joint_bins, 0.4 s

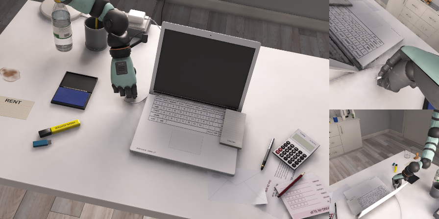R joints 0 -11 76 49 -46 56, 256 -156 749, 17 9 -98, -7 -99 -10, 0, tips 15 36 125, 21 54 126, 5 43 68, -12 41 61, -27 39 55. Torso joints 454. Base. Camera 76 -983 1628, 23 63 -74, 97 -22 11

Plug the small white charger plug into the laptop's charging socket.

117 126 123 135 139 134 0 128 128 128 128 128 128 128 128 128 128 128 128 128 128 128 128 128 128 128
